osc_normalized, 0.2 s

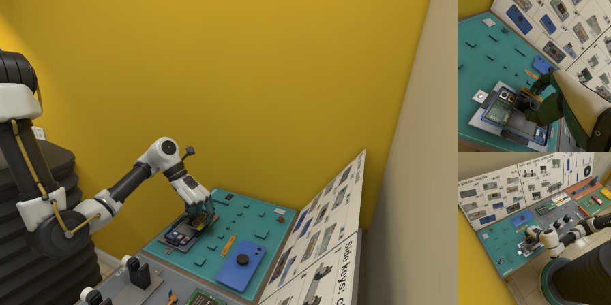R 318 -415 54, 0 -1 -100, 9 -100 1, 39, tips 15 20 124, 24 73 125, 7 76 126, -10 42 56, -22 41 51. Base. Camera -161 -843 521, 77 52 -37, 56 -83 1

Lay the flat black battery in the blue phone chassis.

[-0.063, 0.096, -0.056, 0.000, 0.000, 0.000, 0.49, 0.000, 0.000, 0.000, 0.000, 0.000, 0.000, 0.000, 0.000, 0.000, 0.000, 0.000, 0.000, 0.000, 0.000, 0.000, 0.000, 0.000, 0.000]
